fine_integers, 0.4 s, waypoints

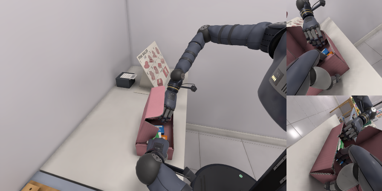R 473 -76 41, 32 13 -94, -11 99 10, 53, tips 14 10 126, 21 78 125, 3 79 125, -13 76 121, -27 77 109. L 449 134 20, 1 -23 -97, 1 97 -23, 5, tips 17 -40 123, 21 -61 124, 5 -58 125, -12 -63 121, -27 -60 109. Base. Camera 413 461 543, 25 -79 -56, -96 -28 -4
47255,-7643,4150,-1251,28005,1708,5319,1397,1014,12566,2097,7797,12509,346,7871,12530,-1274,7630,12123,-2727,7735,10933,44881,13376,2038,189,31063,-3585,460,1659,-3995,12338,2096,-6063,12404,468,-5847,12464,-1237,-6288,12071,-2744,-5978,10922,0,0,0

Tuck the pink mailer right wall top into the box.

47366,-8351,3237,-1230,28058,1260,3506,1697,3414,12166,1997,5797,12109,446,6371,12130,-1178,6898,12019,-2727,7235,10933,44890,13380,1839,199,31082,-3579,0,1553,-4954,11946,2029,-5338,12191,423,-5231,12215,-1238,-6270,12065,-2744,-5878,10922,0,0,-5
